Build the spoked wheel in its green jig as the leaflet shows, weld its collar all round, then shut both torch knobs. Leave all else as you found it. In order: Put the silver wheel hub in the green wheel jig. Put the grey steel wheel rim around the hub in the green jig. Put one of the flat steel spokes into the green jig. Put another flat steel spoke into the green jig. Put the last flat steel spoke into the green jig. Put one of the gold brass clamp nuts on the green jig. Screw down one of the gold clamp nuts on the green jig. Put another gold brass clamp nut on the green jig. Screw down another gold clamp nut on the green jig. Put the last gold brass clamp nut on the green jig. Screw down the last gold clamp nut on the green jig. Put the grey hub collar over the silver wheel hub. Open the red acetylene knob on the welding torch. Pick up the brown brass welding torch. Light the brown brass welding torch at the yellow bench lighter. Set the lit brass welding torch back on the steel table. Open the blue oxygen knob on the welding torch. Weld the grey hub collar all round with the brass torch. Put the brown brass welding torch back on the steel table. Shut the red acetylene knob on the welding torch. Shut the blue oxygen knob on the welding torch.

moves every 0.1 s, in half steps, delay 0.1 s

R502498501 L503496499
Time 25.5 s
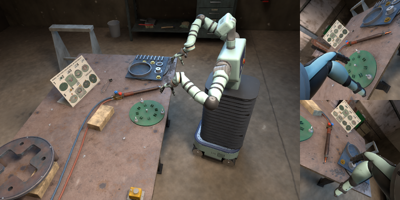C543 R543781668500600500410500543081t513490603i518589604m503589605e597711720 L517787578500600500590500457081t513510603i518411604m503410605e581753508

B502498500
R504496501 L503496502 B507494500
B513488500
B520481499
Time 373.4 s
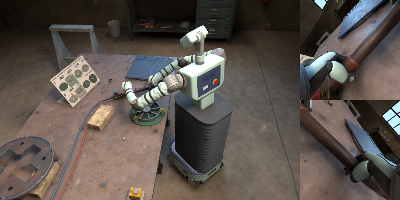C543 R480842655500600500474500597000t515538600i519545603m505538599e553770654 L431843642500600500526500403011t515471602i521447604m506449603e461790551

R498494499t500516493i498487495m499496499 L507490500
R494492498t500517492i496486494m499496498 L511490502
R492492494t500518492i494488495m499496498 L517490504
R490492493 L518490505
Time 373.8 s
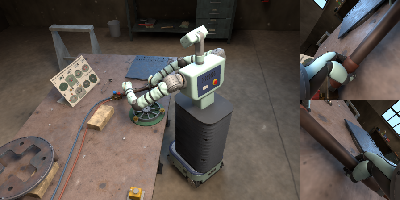C543 R479842655500600500475500597000t513538600i518543603m504536599e552771652 L431843642500600500527500404009t512470602i520447604m505451603e461790551

R492492494i498486494 L518490505
R501492496i499484493m500496498 L512490503
R507492497 L506490502
hold
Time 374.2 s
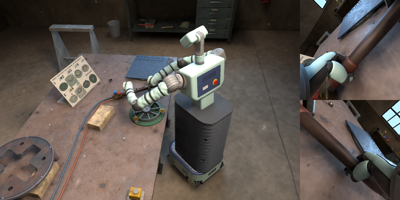C543 R478842655499600500475500597000t513538601i518543604m504535599e552771651 L432843642500600500527500404007t511470602i521448604m505452603e462790551

R506492499t501518491
hold
hold
R504482498 L504478501
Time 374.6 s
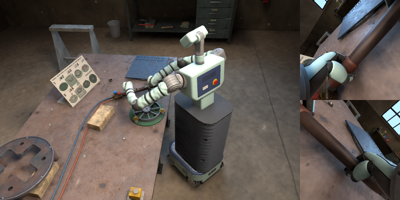C543 R478842655500600500475500597000t513538601i518543604m504535599e552771651 L432843643500600500526500404007t511470602i521448604m505452603e462790551

R504468498 L504466501
R504458498 L505452503t505478490i497515495
R506450499 L505442503
R506442499499500502500 L504426501501500503500
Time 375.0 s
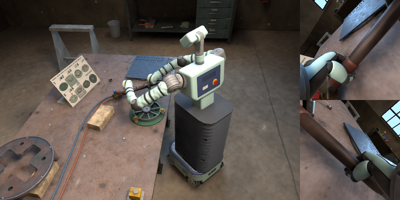C543 R478835655500600500475499597000t513538601i518543604m504535599e552767655 L432836643500600500526500404007t512470602i520448604m505452603e460787550

R504436498498500503500e500464522 L504414501499500504500
R504438498497498508500t501517492i497485492 L503396502499502509500
R504444498497498512500 L503388502497502512500
R502448497495500514500 L505390503497500515500
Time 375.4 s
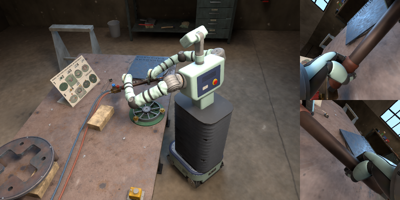C543 R477822655493600499475500597000t513538601i520542603m504535599e554759662 L432818642494600498526500403007t512470602i520448604m505452603e455779548

R501448496495500514500 L507392504497500515500
R501448496497498512500t500517492i496487494 L508392506497500515500
R499448494497498512500 L508392506497500515500t504476489i498513496
R499448494495498514500 L510392507495502514500
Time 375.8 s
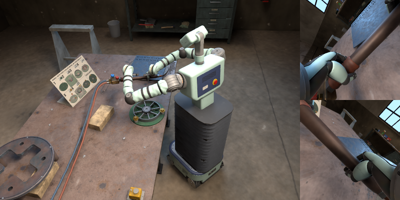C543 R476811655483598496475500597000t513538601i520542604m504535599e556754667 L432798642482598495527500404008t513471602i520448604m505453602e451768549

R497450493495498514500 L511396505497502512500
R498456496498498511500 L511406505498500511500
R499464494499498509500i496485492 L512418508498500511500
R499472494500498507500 L510430507499500509500e495482521
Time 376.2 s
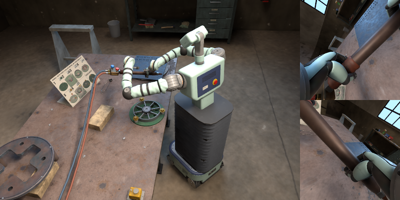C543 R474801654474596493475500597000t513538601i519542604m504535599e558750671 L432782642474596493526500404008t513471602i521448604m505454602e448759552

R501478496499498504500 L511442505500500507500e498488518
R503486495 L510458507e498490513
R503494495501500503500 L508472506e499494509
Le499496509
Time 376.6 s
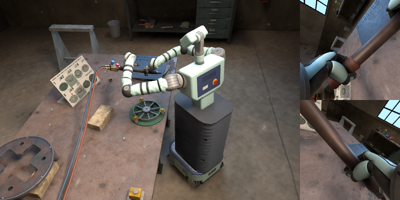C543 R473799654471595492475500597000t513538601i519542604m504535599e558749671 L432777642471595492526500404008t513471602i521448604m505454602e448758554

hold
R506498495501498498500
Rt500516493
R505498496 B499501500
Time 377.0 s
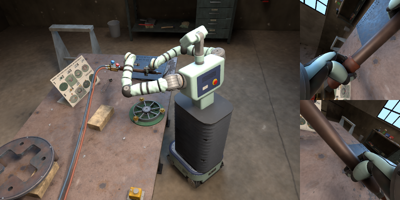C543 R473799654471595492475500597000t513538601i519542604m504535599e558749671 L432777642471595492526500404008t513471602i521448604m505454602e448758554

B497504501
B493508502
Ri496485492 B490511503
B487514505
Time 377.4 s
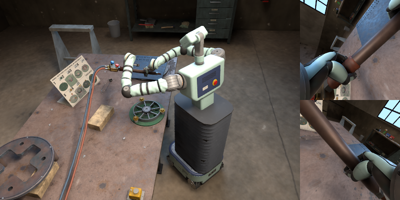C543 R472799650471595492474500597000t513538601i519542604m504535600e556749667 L431777638471595492527500404007t513471602i521448604m505454602e447758549

B483518506
B480521506
B478524508
B475528509
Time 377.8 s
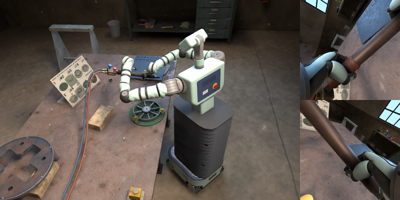C543 R468799635471595492472500596000t513538601i519542604m504535600e552749654 L428776623471595491529500404007t513470602i521448604m505454602e446758534

B472531509
B469533510
B466535512
B464538513
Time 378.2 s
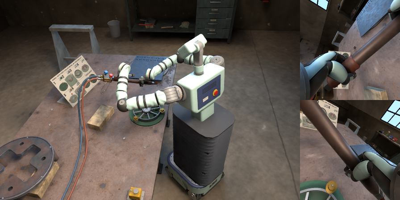C543 R462799611472595491469500595000t513538601i519542604m504535600e546749633 L422776598471595490532500405006t513470602i521447604m505454602e443757510

B462541513
B459543513
B458545514
B457547515
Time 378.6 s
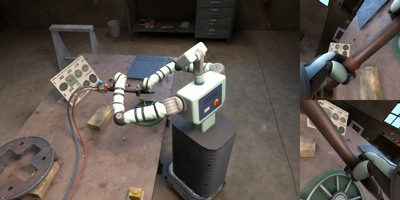C543 R457799581472595490466500594000t513538601i519542604m504535600e539749606 L417776566472595489536500407006t513469601i521447604m505454602e441757479

B455548515
B453549516
B452551516
B451552516
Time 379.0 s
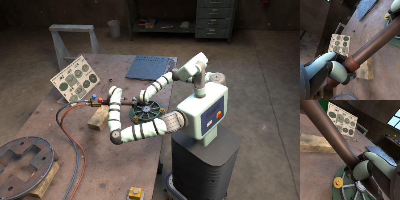C543 R451799545472595489461500592000t513538601i519542604m504535599e532749574 L412776528472595488540500408006t513469601i521447604m505454602e441757442

B451552517
Lt504478490i496515494 B450553517
B450553517
B450553517
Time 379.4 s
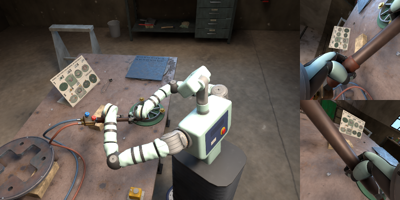C543 R447799501473595487456500590000t513538601i519542604m504535599e526749539 L409776482473595486545500411006t513469601i519448604m505454602e442757403

B450553517
B450553516
Rt499516493i496484492m500496498 B452552516
R507494500500496500500 B452551516
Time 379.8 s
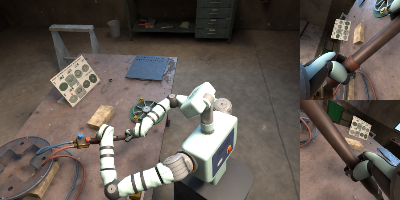C543 R445799467474595486452500588000t513538602i519542604m504535600e522749504 L408776446473595485549500413005t513469601i519448603m505454602e446757364

B453550516
B455548515
B456547515
R504496501 B457545515
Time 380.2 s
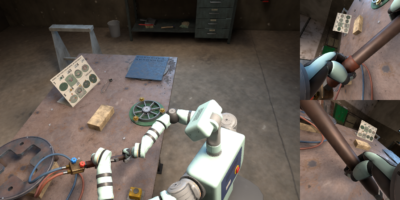C543 R445799431475595484447500585000t513537602i519542604m504534600e521749473 L409776409474595484553500415005t513469601i519448603m505454602e451758329

B459544514
B461542513
Li499514496 B463539512
B466536511
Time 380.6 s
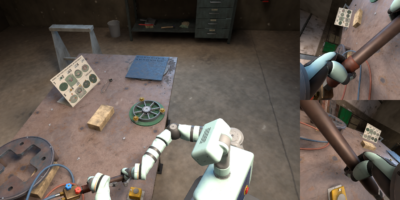C543 R447799397476596483443500582000t513537602i519542604m504534600e520749445 L412776372475595483557501418006t513469601i519447604m505454602e456758298

B469534511
B471531510
B474528509
B476526508
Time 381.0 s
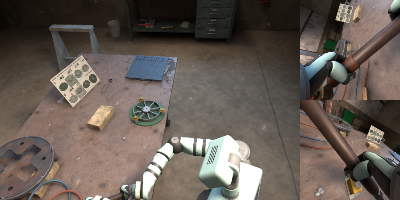C543 R449799375476595482440500580000t513537602i519542604m504534600e521749424 L415776350476595482560501420006t513469601i520447604m505454602e461758276

Rt497517492i496484490 B479523507
B483519506
B486515505
B489512503
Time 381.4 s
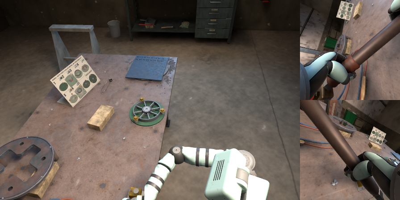C543 R450799363476595482439500579000t513537602i519540603m504534600e522749411 L416776337476595482561501421006t513469601i519447604m505454602e465758262

Ri496486493 B492509502
B495505502
hold
Ri496484491
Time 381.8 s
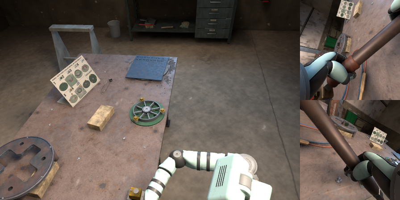C543 R451799358476595482439500579000t513537602i519541604m504534600e522749408 L417776333476595482562501421006t513469601i519447604m505454602e466758257

hold
Lt503479491
hold
hold
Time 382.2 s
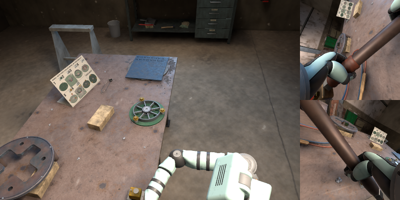C543 R451799359476595482438500579000t513537602i519541603m504534600e522749407 L417776333476595482562500421006t513469602i520447604m505454602e466758257

hold
hold
R505494503 L505484506
R498492513499500502500 L500476517499502502500
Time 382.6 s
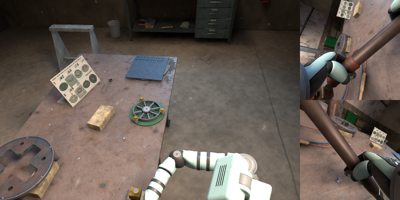C543 R451799359476595482438500579000t513537602i519541603m504534600e522749408 L417776333476595482562500421006t513469602i520447604m505454602e466757258

R490492522497504505500 L496466531495504504500
R483490532494506508500 L490458547494506505500
R477488540493504510500 L487452559494508508500
R474486545493506510500 L484446566492508512500
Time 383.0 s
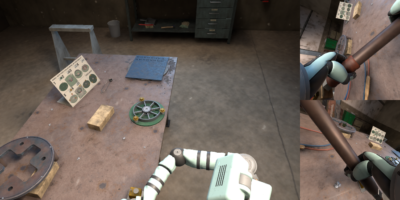C543 R446797366471593479442500581000t513537602i519541603m504534600e523750411 L413770342471593479558500418006t513469602i520447604m505454602e462755268

R472484549492508512500 L483442571492508512500
R469482549492508512500 L484442574494508513500
R469482549494508513500 L487444573494508513500
R471484543494506513500 L489448565494510513500
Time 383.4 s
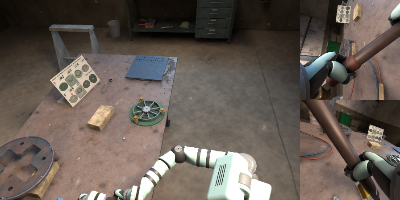C543 R437794377462589476447500585000t513537602i519541603m504534600e524750415 L408760358462589476553499415005t513469602i520447604m505455601e459750286

R475486536495506511500 L492454558495508511500
R481488531496506509500 L496460548496506509500
R485488526497504508500e498496499 L497466539497506508500
R490490522499502504500 L499474530
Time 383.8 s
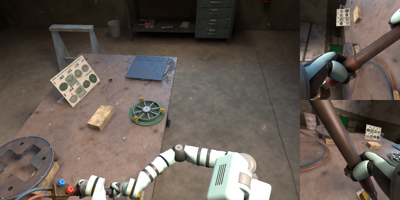C543 R431793384455585474451501587000t513537602i519541603m504534600e525750417 L404754369455585474549499413004t514468602i520447604m505456601e459746298

R495492518t496517492i496484491 L499482523501502503500
R498496513 L502488516
R502500508m500496497 L506494509
R505500503i496485492 L507494504
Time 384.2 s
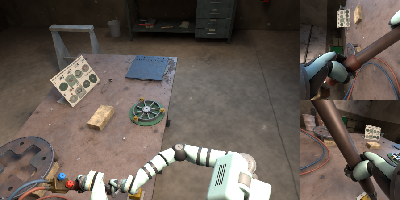C543 R429793387454585474452500588000t513537602i519540603m504534600e525750417 L403754373454585475548500412004t514468602i520447604m505456601e460745301

hold
hold
hold
Lt501480491i498516494m500502499
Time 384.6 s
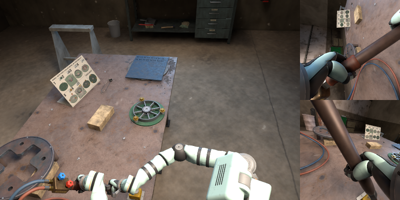C543 R429793387454585474452500588000t512537602i519540604m504534600e525751417 L403754373453585475548500412004t514468602i520447604m505456601e460745301

hold
hold
hold
hold
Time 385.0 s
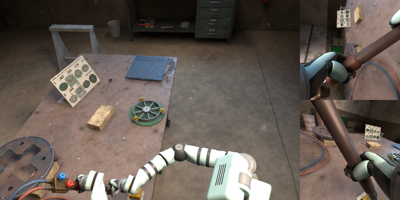C543 R429793387454585474452500588000t512537602i519540604m504534600e525751417 L403754373453585475548500412004t514468602i521447604m505456601e460745301

hold
hold
hold
hold
